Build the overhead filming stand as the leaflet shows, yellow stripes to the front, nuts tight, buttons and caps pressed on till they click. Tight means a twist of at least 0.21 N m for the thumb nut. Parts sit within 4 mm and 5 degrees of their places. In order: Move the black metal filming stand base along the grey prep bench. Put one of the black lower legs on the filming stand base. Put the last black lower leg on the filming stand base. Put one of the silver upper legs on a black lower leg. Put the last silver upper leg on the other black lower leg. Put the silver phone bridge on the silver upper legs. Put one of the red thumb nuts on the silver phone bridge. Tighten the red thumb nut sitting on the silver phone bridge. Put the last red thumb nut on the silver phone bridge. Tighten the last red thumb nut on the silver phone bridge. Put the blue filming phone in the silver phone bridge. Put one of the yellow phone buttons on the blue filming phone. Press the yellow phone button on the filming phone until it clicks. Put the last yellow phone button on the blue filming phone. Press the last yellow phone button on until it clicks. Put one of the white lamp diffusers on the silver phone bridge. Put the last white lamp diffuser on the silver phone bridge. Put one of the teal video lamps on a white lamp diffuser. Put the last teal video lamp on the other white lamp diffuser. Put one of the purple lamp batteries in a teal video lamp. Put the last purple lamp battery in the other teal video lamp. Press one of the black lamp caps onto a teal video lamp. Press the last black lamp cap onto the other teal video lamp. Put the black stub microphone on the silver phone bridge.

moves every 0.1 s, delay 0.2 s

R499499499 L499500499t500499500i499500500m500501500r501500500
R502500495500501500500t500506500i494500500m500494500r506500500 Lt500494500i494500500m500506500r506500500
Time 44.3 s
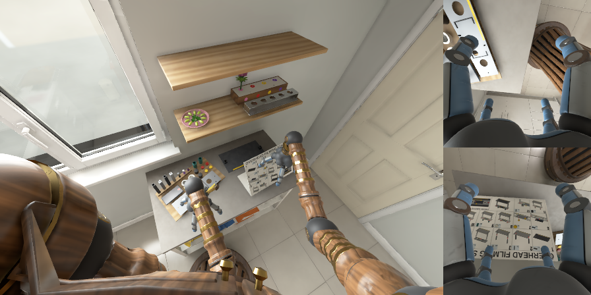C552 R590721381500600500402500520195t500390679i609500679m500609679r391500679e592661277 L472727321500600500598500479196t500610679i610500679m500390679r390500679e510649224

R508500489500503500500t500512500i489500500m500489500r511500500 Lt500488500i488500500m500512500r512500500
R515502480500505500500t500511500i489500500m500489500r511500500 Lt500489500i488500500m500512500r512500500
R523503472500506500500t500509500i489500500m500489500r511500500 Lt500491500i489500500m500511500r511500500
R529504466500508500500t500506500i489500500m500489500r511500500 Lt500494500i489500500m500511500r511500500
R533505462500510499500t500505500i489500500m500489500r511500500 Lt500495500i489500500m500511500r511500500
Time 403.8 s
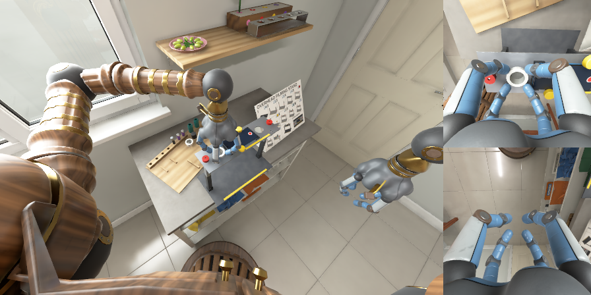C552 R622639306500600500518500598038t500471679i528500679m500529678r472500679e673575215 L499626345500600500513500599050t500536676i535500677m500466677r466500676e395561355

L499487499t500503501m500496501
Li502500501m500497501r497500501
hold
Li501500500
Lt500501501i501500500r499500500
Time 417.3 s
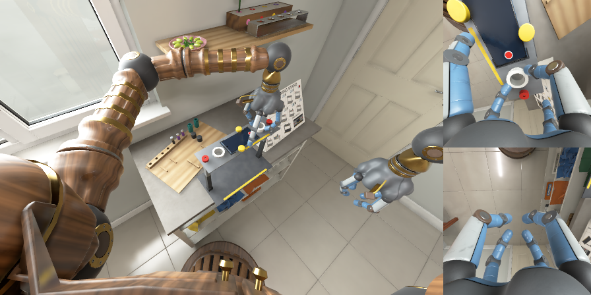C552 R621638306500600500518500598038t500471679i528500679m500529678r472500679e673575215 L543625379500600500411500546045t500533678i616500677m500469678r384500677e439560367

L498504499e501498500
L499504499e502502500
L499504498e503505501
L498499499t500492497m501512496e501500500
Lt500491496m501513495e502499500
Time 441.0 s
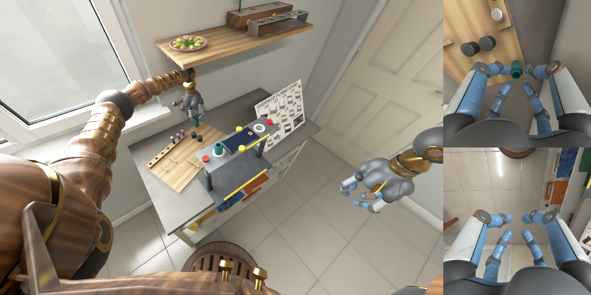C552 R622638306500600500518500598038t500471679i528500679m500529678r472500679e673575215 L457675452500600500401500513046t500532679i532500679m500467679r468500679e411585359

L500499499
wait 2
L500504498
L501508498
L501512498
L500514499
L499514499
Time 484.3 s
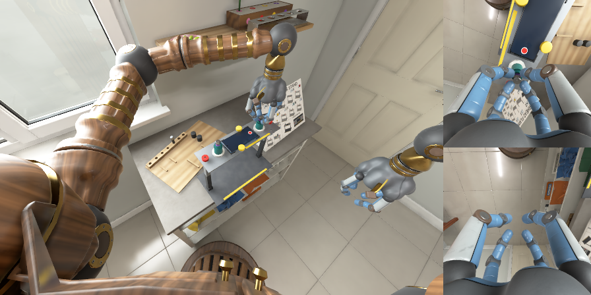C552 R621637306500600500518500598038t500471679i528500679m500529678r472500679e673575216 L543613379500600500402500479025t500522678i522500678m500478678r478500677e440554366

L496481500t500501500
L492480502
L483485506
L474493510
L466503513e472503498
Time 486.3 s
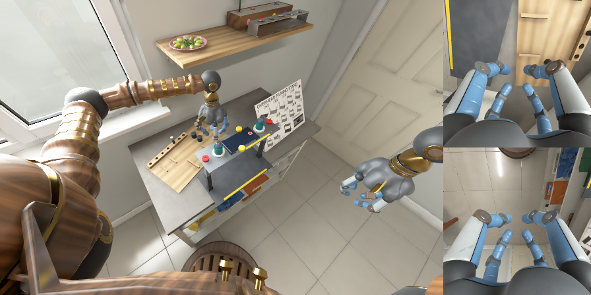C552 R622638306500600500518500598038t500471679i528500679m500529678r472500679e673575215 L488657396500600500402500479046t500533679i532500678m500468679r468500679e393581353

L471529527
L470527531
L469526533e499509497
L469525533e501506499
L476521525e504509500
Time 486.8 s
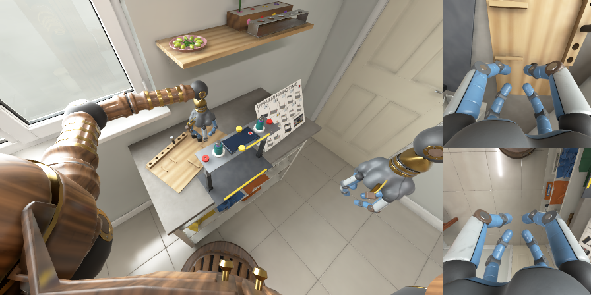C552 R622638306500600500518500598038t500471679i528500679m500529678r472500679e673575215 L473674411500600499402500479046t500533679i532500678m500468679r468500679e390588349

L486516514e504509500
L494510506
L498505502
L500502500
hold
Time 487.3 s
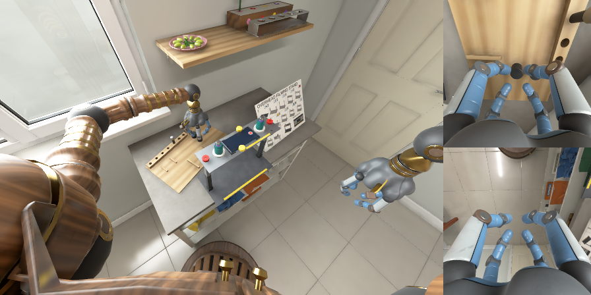C552 R622637306500600500518500598038t500471679i528500679m500529678r472500679e673575215 L465682419500600500402500479046t500533679i532500678m500468679r468500679e391591349

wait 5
L500499499
hold
hold
L499505499
L499510499
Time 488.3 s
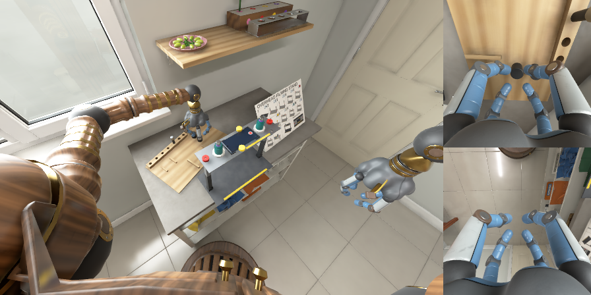C552 R622637306500600500518500598038t500471679i528500679m500529678r472500679e673575215 L466682419500600500402500479046t500533679i532500678m500468679r468500679e391592349

L500514499
L500514499
L499512499
L499508499
hold
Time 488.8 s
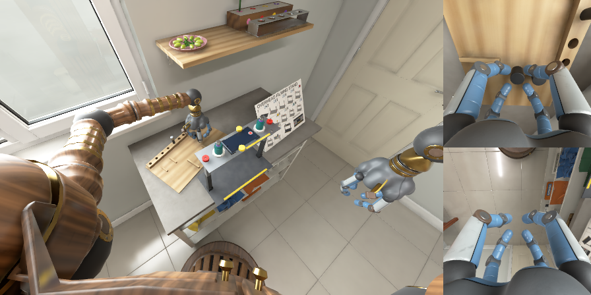C552 R622637306500600500518500598038t500471679i528500679m500529678r472500679e673575215 L466689419500600500402500479046t500533679i532500678m500468679r468500679e393596348

hold
L499499499t500497500i498500500m500503500r502500500
Lt500492500i493500500m500508500r508500500
Lt500498499i497500499m500504499r503500499
Lt500489495i483500493m500517492r517500493
Lt500496500i497500500m500504500r503500500
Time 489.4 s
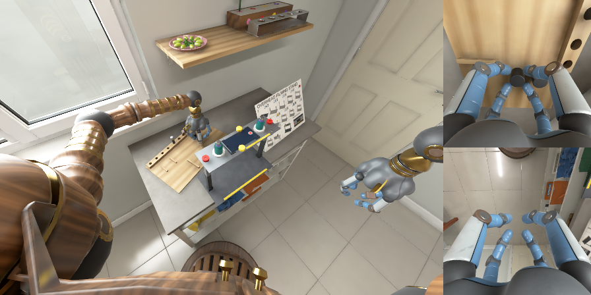C552 R622637306500600500518500598038t500471679i528500679m500529678r472500679e673575215 L466690419500600500402500479040t500530679i530500679m500470679r470500679e393596348

Lt500499502i503500502m500498502r498500502
Lt500495497i491500495m500510495r510500495
Lt500484489i475500484m500527483r526500483
Lt500478484i466500477m500535475r534500476
L499496499t500478486
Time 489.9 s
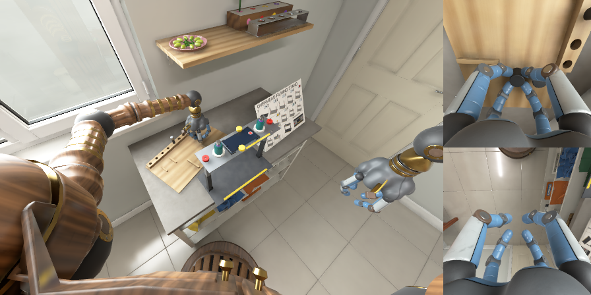C552 R622637306500600500518500598038t500471679i528500679m500529678r472500679e673575215 L466690419500600500402500478028t500524678i524501677m500477677r477500677e393596348

L499492499t500478486i467499478m500534476
L499488499r532499478e501492503
L499486499e500490503
L499485500m500534476
L499486499
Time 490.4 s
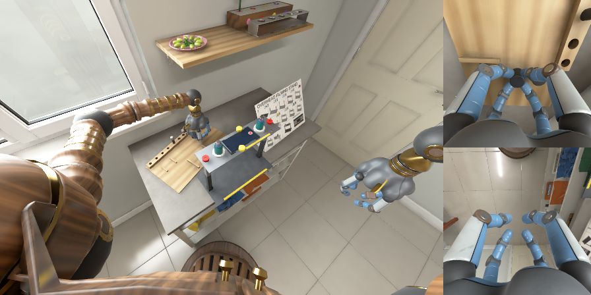C552 R622638306500600500518500598038t500471679i528500679m500529678r472500679e673575215 L466687419500600500402500478026t500523676i523501675m500478676r478500676e392593349

L499491499
L499497499
hold
hold
L502494493
L505488486
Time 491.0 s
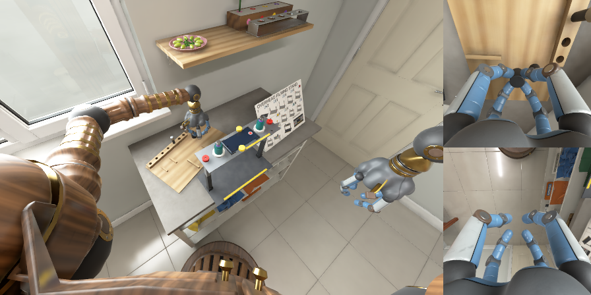C552 R622638306500600500518500598038t500471679i528500679m500529678r472500679e673575215 L466682419500600500402500478026t500523676i523501675m500478676r478500676e391592349

L508480479t500477486i468499479m500535475r532499479
L511475473
L514470468e494486500
L515467466e494485500
L514464466e496485501
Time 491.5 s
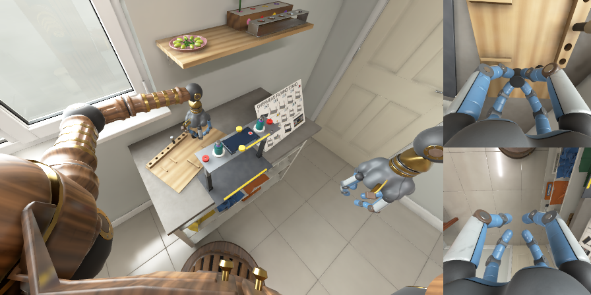C552 R622638306500600500518500598038t500471679i528500679m500529678r472500679e673575215 L470673409500600501402500478026t500523676i523500676m500478676r478500676e386587347

L514464466e498485502
L512462468e498483502
L511460470e500482503
L511458471e500482503
L510457471e502480504
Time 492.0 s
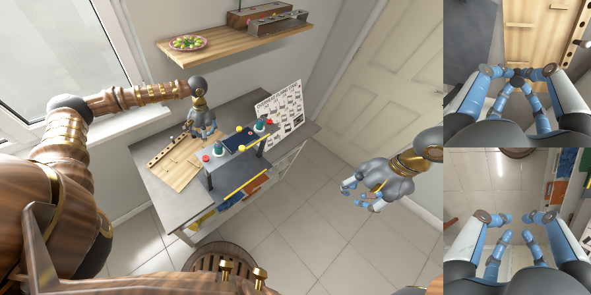C552 R622638306500600500518500598038t500471679i528500679m500529678r472500679e673575215 L478655393500600501402500478026t500523676i523500676m500478676r478500676e384580347

L510456472e502479504
L510455472t500477485i469499480m500536474r531498480e505479505
L510456472e506477505
L510456471e508477506
L511457471e508475505
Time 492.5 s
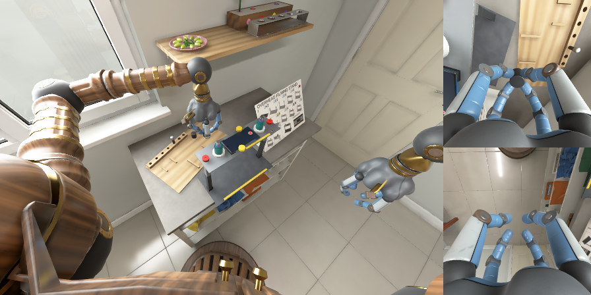C552 R622638306500600500518500598038t500471679i528500679m500529678r472500679e673575215 L484632378500600501402500478026t500523676i523500676m500478676r478500676e384568349

L511459470
L512460469
L513462469
L514467466
L515472465e517478507
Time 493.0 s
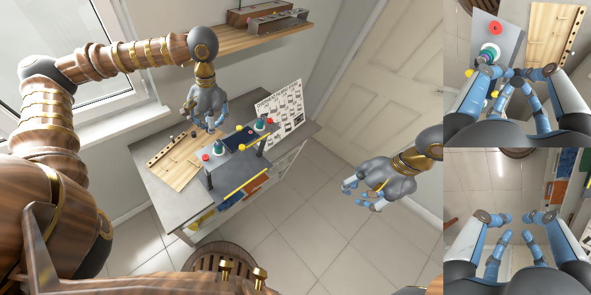C552 R622636306500600500518500598038t500471679i528500679m500529678r472500679e673574216 L490608363500600501402500478026t500523676i523500676m500478676r478500676e388554351

L513483471
L509493479i469499481m500536473r530498481
L504504488
L501509494
L500510497
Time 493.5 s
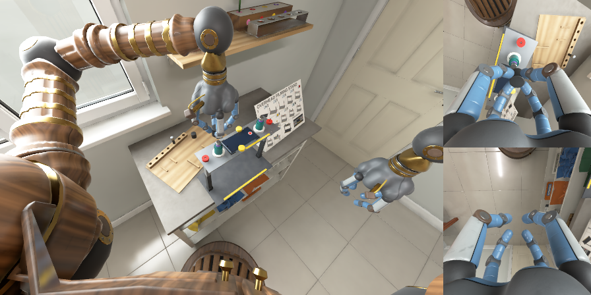C552 R621638306500600500519500598038t500471679i528500679m500529678r472500679e673575216 L497598347499600501402500479026t500523676i523500676m500478676r478500676e395546354

L499508498
L499504499
hold
Lm500537472
L498500499
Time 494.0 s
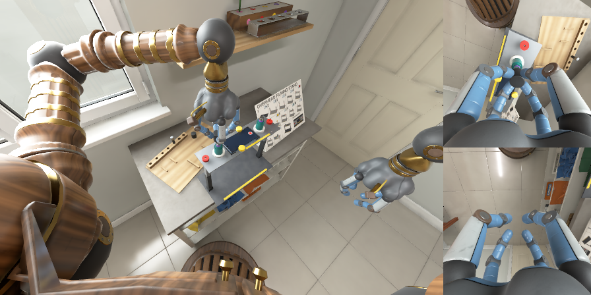C552 R622638306500600500518500598038t500471679i528500679m500529678r472500679e673575216 L498602346500600500402500479026t500523676i523500676m500478676r478500676e396548355

hold
hold
hold
L498500499
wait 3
L498501499
L499503499t500476484i470498481m500537471r529498482
L499504498
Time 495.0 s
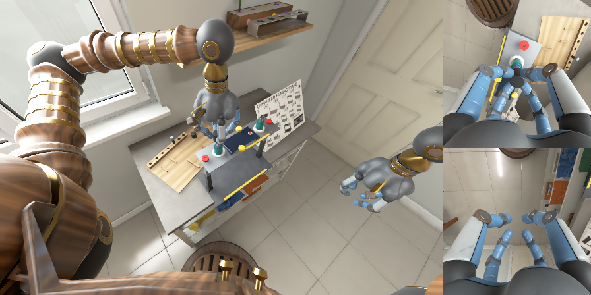C552 R622638306500600500518500598038t500471679i528500679m500529678r472500679e673575216 L498603346500600500402500479026t500523676i523500676m500478676r478500676e396549354

L499505498
L499505499
L499505499
L499504499
L499504499
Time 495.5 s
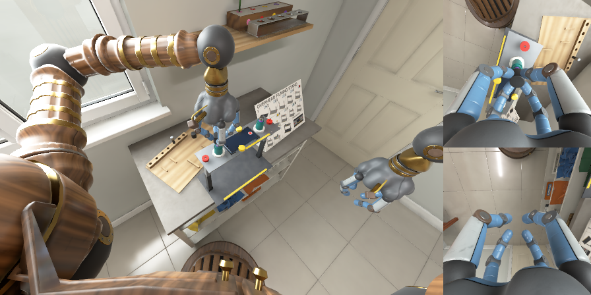C552 R622638306500600500518500598038t500471679i528500679m500529678r472500679e673575216 L498605346500600500402500479026t500523676i523500676m500478676r478500676e396551355

L499505499
L498505499
L498504499
L499504499
L499504499m500538470r529498483
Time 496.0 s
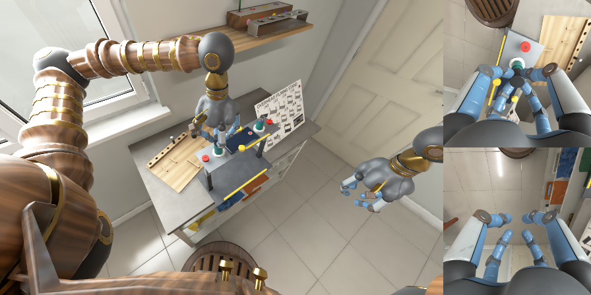C552 R622638306500600500518500598038t500471679i528500679m500529678r472500679e673575216 L498608346500600500402500479026t500523676i523500676m500478676r478500676e395552355

L499504499e498501500
L498505499
L498505499
L498505498
L499504498
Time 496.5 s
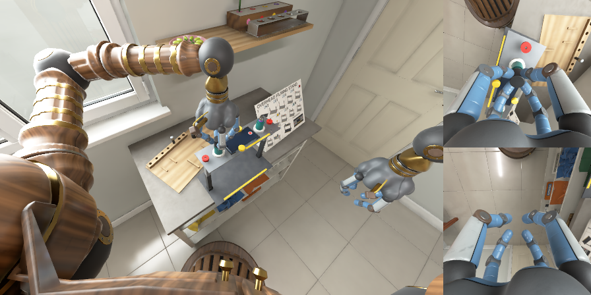C552 R622638306500600500518500598038t500471679i528500679m500529678r472500679e673575216 L498611346500600500402500479026t500523676i523500676m500478676r477500676e395553355

L499504499
L499504499
L498506499
L498508500
L498508500i471498482m501538470
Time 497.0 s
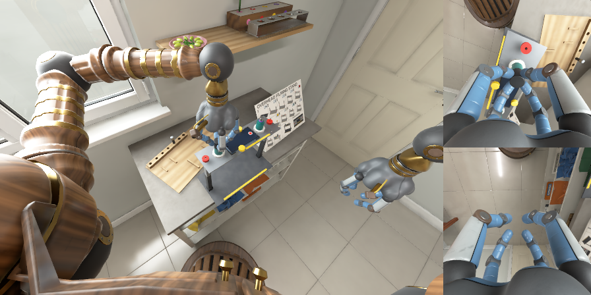C552 R622638306500600500518500598038t500471679i528500679m500529678r472500679e673575216 L498613346500600500402500479025t500523676i523500676m500478676r477500676e395554355

Lt500478486i467500477m501533477r534500476
L499500500
hold
hold
hold
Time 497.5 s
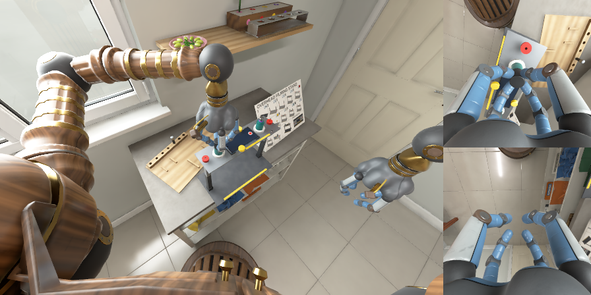C552 R622638306500600500518500598038t500471679i528500679m500529678r472500679e673575216 L498613346500600500402500479026t500523676i523500675m500478676r478500676e395555356

hold
L498501499
hold
L499500499
hold
hold
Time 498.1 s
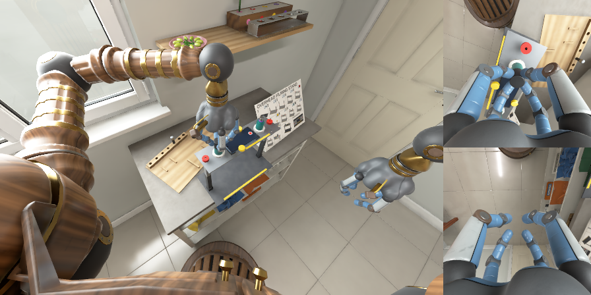C552 R622638306500600500518500598038t500471679i528500679m500529678r472500679e673575216 L498613346500600500402500479026t500523676i523500675m500478676r478500676e395554355

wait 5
Lt500483490i474500484m500526484r526500484
Lt500494497i491500495m500510495r510500495
Lt500501500i501500500m500499500r499500500
Lt500501500
L498500499t500501500i501500500m500499500r499500500
Lt500501500i501500500m500499500r499500500
hold
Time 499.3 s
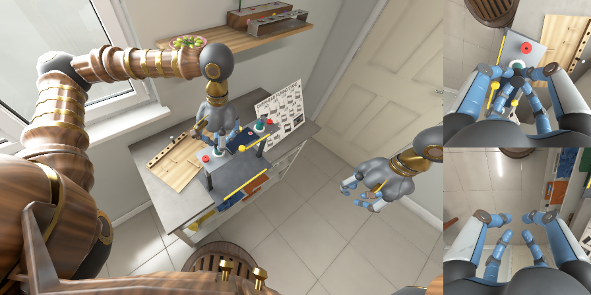C552 R622638306500600500518500598038t500471679i528500679m500529678r472500679e673575216 L498613346500600500402500479030t500526676i525501676m500476676r475501676e395554355

L499500499t500501499m500499499
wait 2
Lt500499500r500500499
hold
L498498499
L498492499
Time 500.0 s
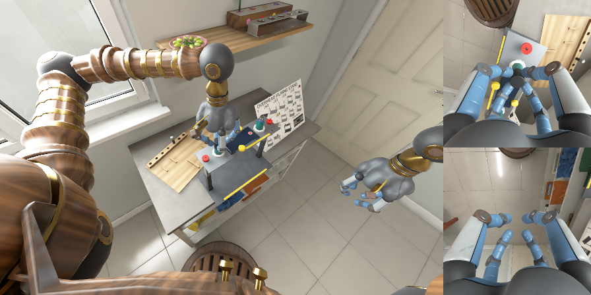C552 R622638306500600500518500598038t500471679i528500679m500529678r472500679e673575216 L498613345500600500402500479032t500526676i526501676m500475675r474501676e396554355

L498485500
L496480502
L494478506t500501501i501500500m500498501r498500501
L489481515502500501500t500504502i504500501m500496502r496500502
L484488523503500502500t500505502i505500502m500495502r495500502e489479491
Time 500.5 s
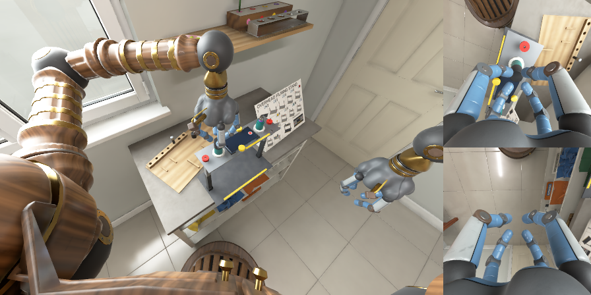C552 R622638306500600500518500598038t500471679i528500679m500529678r472500679e673575216 L497605347500600500402500479033t500526676i526501676m500474676r474501676e394551354

L481497528504500503500t500505502i505499502m500495502r495499502e485470487
L479504531505500504500e488482490
L480514531506500504500e492500495
L481523532507500504500i502500501e494505497
L482530532509500505500m500499501e495508499
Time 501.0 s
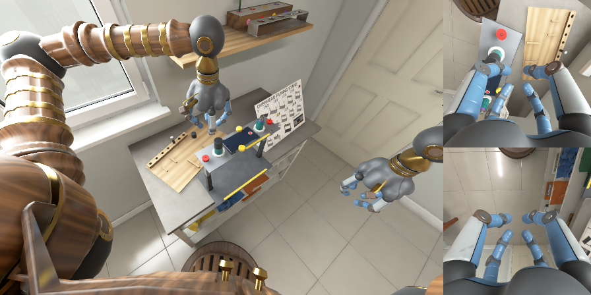C552 R622638306500600500518500598038t500471679i528500679m500529678r472500679e673575216 L488605363494600507402496479044t500532678i531500678m500468678r468500678e388542350

L482533531509500505500e499511501
L483536531509500505500e499514502
L483538531509500505500e499514502
L483539530507500504500e500516502
L483539530506500503500e500519502
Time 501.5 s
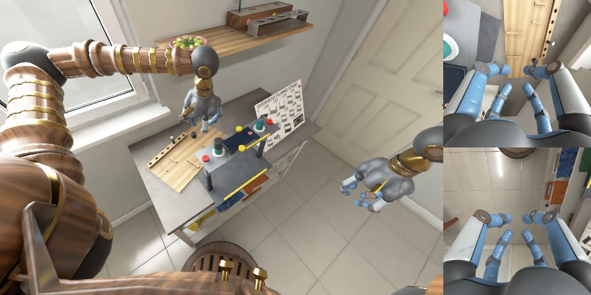C552 R622638306500600500518500598038t500471679i528500679m500529678r472500679e673575216 L478623381484596521403489478045t500532679i533500679m500467679r468500678e386548349

L483540531505500502500e500522502
L484540531503500501500e498531501
L483539530e495535499
L483540531499500498500e494530497
L483539532497500496500
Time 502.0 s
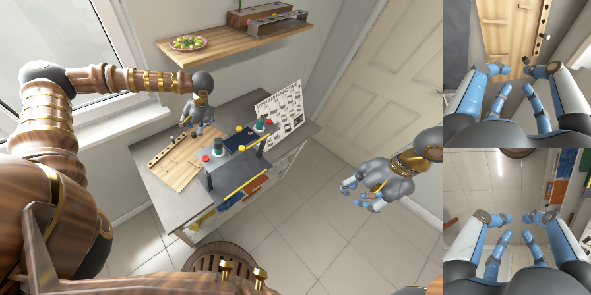C552 R622638306500600500518500598038t500471679i528500679m500529678r472500679e673575215 L469645399480594526404487477045t500532679i533500679m500467679r468500678e384562349

L483540532495500495500
L483539532493500494500
L483540532491500492500
L483540532489500491500e508528501
L484538531489500490500
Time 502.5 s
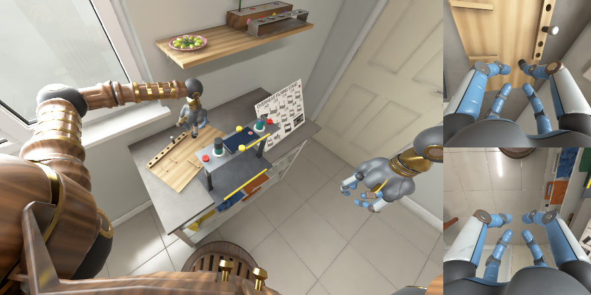C552 R622637306500600500518500598038t500471679i528500679m500529678r472500679e673575215 L461664415488598516403492478045t500532679i533500679m500467679r468500678e384573348

L488530522492500493500
L493522511496500496500
L498513504499500498500
L500507500
L500503499
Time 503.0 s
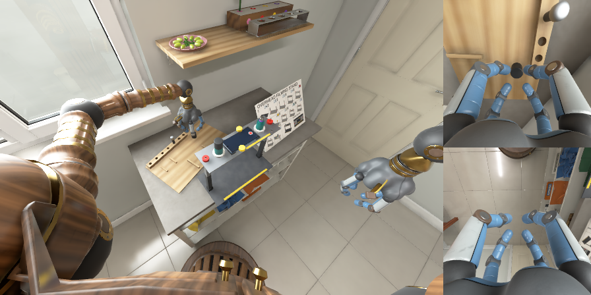C552 R622637306500600500518500598038t500471679i528500679m500529678r472500679e674575215 L455681426500600500402500478045t500532679i533500679m500467679r468500678e389586349

hold
hold
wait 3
L500499499
L501499499
hold
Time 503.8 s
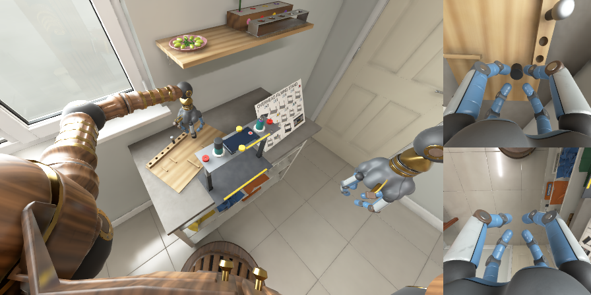C552 R622637306500600500518500598038t500471679i528500679m500529678r472500679e673575215 L455682427500600500402500478045t500532679i533500679m500467679r468500678e389588349

hold
L499499499
L499500499
L499504500
L499509500
L500512499
L500513499e507507502
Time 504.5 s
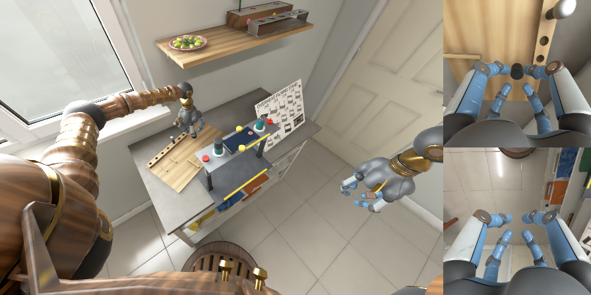C552 R622637306500600500518500598038t500471679i528500679m500529678r472500679e673575215 L456683427500600500402500478045t500532679i533500679m500467679r468500678e390588349

L499511499e506504502
L499507499500500500500
L499503499
hold
L499499499
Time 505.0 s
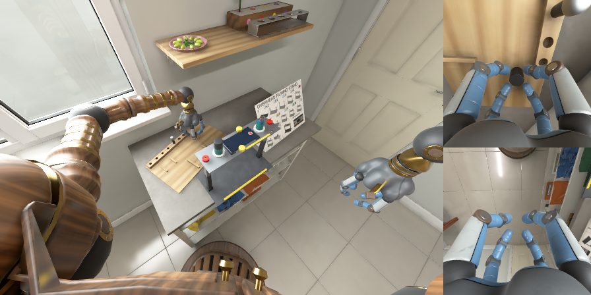C552 R622638306500600500518500598038t500471679i528500679m500529678r472500679e673575215 L456690427500600500402500478045t500532679i533500679m500467679r468500678e391591349

Lt500495500i494500500m500506500r505500500
Lt500490500i489500500r510500500
Lt500496501i495500500m500506500r506500501
Lt500495500i494500499m500506499r505500500
Lt500497498i494500497m500506497r505500497
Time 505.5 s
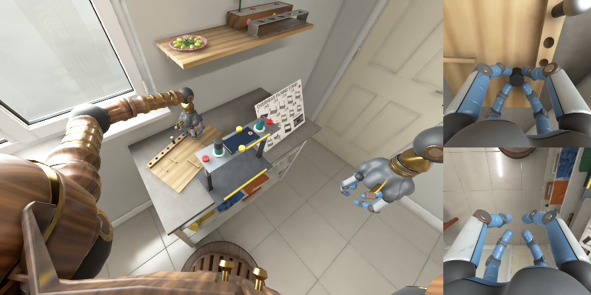C552 R622638306500600500518500598038t500471679i528500679m500529678r472500679e673575215 L456690427500600500402500478034t500526679i526500679m500472679r474500679e391591349

Lt500489495i483500492m500516492r515500492
Lt500484491i475500486m500524486r524500486
Lt500484491
L499498499
L499494499
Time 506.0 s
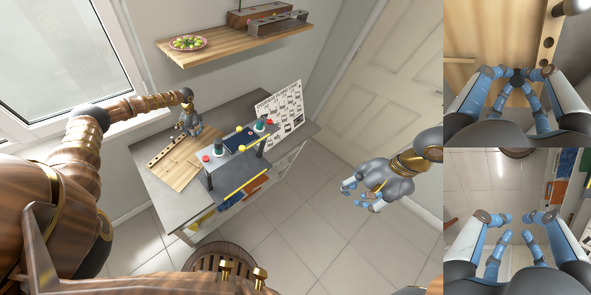C552 R622638306500600500518500598038t500471679i528500679m500529678r472500679e673575215 L456690427500600500402500478027t500523678i523500678m499477678r477500678e391591349

L500490499
L500487499
L499485499
L499485499
L499489498
